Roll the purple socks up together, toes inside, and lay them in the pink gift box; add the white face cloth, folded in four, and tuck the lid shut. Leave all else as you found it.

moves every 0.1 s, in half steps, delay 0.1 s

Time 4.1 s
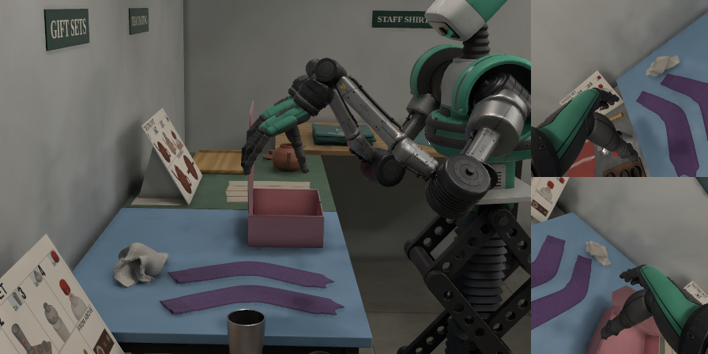C514 R504589685499600500400499498096t515488623i521606624m504606625r487607622l472604602e579606712 L504582603500600501600500502096t515512623i521394624m504394625r487393622l472396602e588582566

B538550488
B536546489
B531540491
B524532493
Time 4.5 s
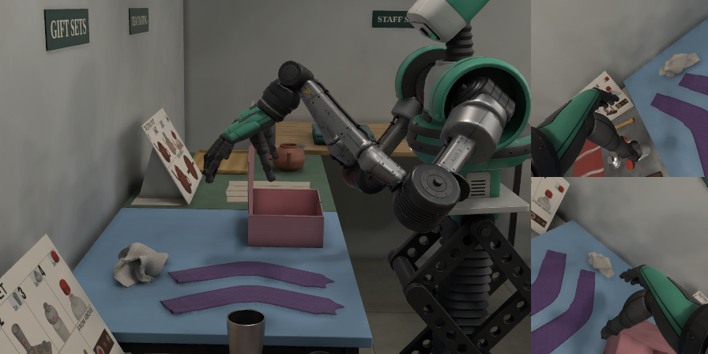C514 R490589669499600500400499501096t515488623i521606624m504606625r487607622l472604602e565606693 L486582587500600501600500499096t515512623i521394624m504394625r487393622l472396602e570582547

B516522495
B508511498
hold
hold
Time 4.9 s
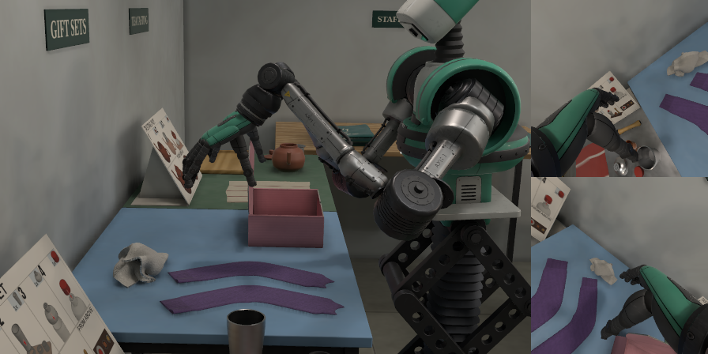C514 R484589662500600500400500502096t515488623i521606624m504606625r487607622l472604602e558606684 L479583580500600501600500497096t515512623i521394624m504394625r487393622l472396602e561582538

hold
hold
hold
hold
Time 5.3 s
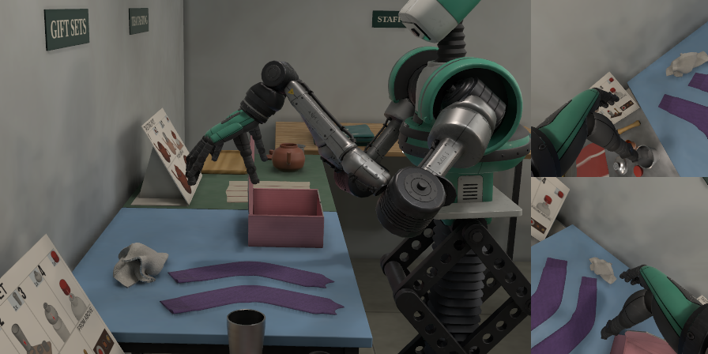C514 R485589664499600500400499502096t515488623i521606624m504606625r487607622l472604602e559606684 L480582581500600501600500498096t515512623i521394624m504394625r487393622l472396602e561582538

hold
hold
hold
hold
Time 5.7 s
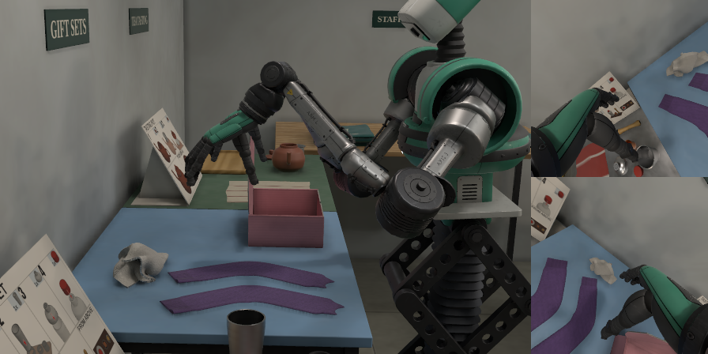C514 R484589663499600500400499502096t515488623i521606624m504606625r487607622l472604602e559606684 L480582581500600501600500498096t515512623i521394624m504394625r487393622l472396602e561582538

R523524490500508500500t500505501i500495501m500495500r500495500l500497502e518518519 L490528536500496500500t500495501i500505501m500505500r500505500l500503502
R546550484500516500500t500510501i500490501m500489500r500489500l500492504e535534541 L480556574500494500500t500490501i500510501m500511500r500511500l500508504
R560568482500522500500t500511501i500488501m500488500r500488500l500491504e544542553 L477572599500492500500t500489501i500512501m500512500r500512500l500509505
R560566482500522500500t500513500i500488500m500488500r500488500l501492504e540534554 L477570599500490500500t500487500i500512500m500512500r500512500l500508504
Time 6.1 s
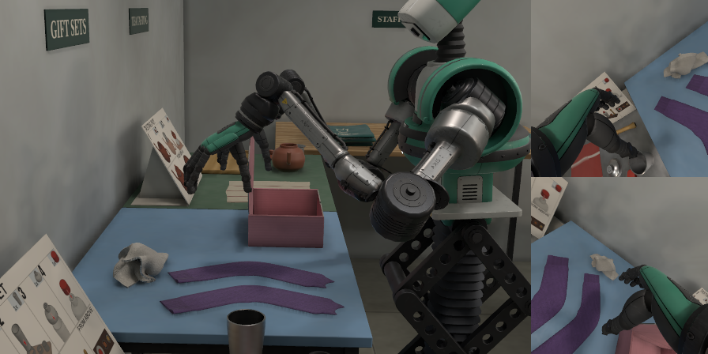C514 R490595661499600500400499509088t515495624i521597626m504599625r488599622l472599605e562609688 L478589590500600501600500500088t515505624i521403626m504402625r488401622l472401605e559585542

R559566480500520498500t500512500i500489500m500488500r500488500l501494503e536526553 L476572597500490500500t500488500i500511500m500512500r500512500l501507503
R559564478500520498500t500512500i500489500m500488500r500488500l500491502e541524538 L476572596500492500500t500488500i500511500m500512500r500512500l501509502
R559566480500522498500t500503500i500499500m500499500r500494500l500492502e550524518 L476570594498492502500t500487500i500511500m500512500r500512500l500511501
R561564479500522498500t500507500i500498500m500499500r500495500l500493500 L476570594498492502500t500497500i500501500m500500499r500505500
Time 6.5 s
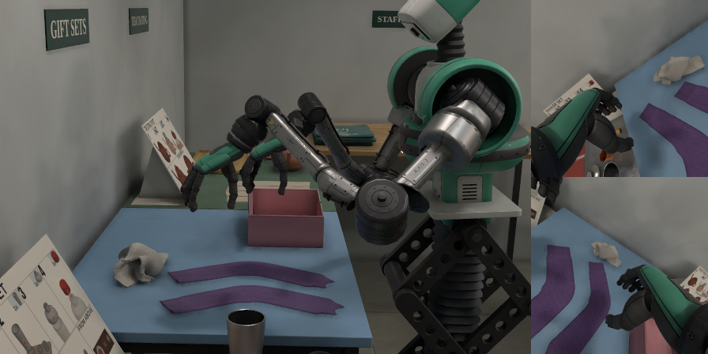C514 R502608657499600500403499524059t515510624i521583626m504584625r488584622l473587610e570615698 L472604609501600501600499507058t515490624i521417626m504417625r488416622l473412609e552591554

R559564480500520498500t500503500i500496500m500496500r500497500l500501499 L476570596500492502500t500493500i500502500m500501500r500504500l500506500
R559564478500520500500t500504500i500496500m500495500 L476572596500492500500t500499500i500504500m500504500r500503500l500503500
R559566478500520500500i500496500m500495500l500499499e567518490 L476572596500490500500t500497500i500505500m500505501l500503500
R559564480500520498500t500505500m500499500 L476570594500490502500t500498500i500504500m500505500l500502500
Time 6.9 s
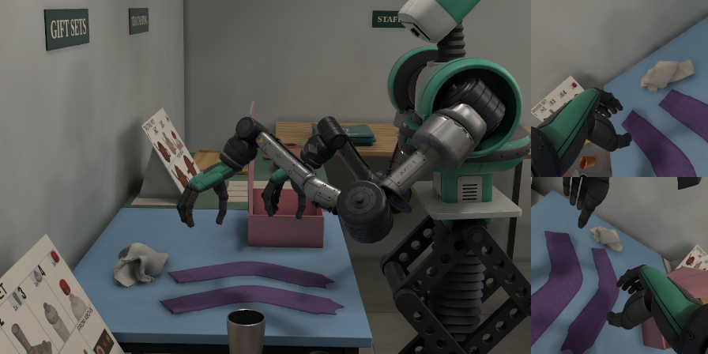C514 R514621653499600500408499538052t515514624i521581626m504581625r488580622l473585609e582620699 L467618628501600500599499513047t515484624i521422626m504421625r488422622l472420609e547595569

R555564480500520498500t500501500m500499500l500499500 L475570590500492502500t500494500i500502500m500501500
R550562483502518500500l499499500 L474570582500494502500t500499500i500501500m500501500
R545562488502512500500t500498500 L471572568
R537562492500506500500l500499500 L469574556500496502500
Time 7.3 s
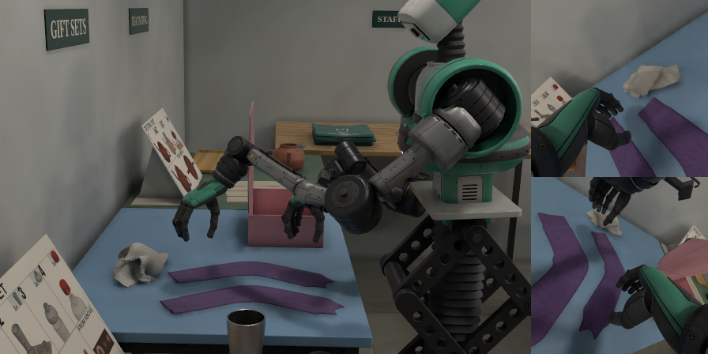C514 R524634649500600500413499550049t515515624i521579626m504580625r488580622l472582609e594622697 L462632646500600500598500518042t515481625i521424626m504424625r488423622l473422609e544597586

R530562497 L465574545
R526558498 L466570538e488474557
R516538499 L477546520502500500500
L489516506
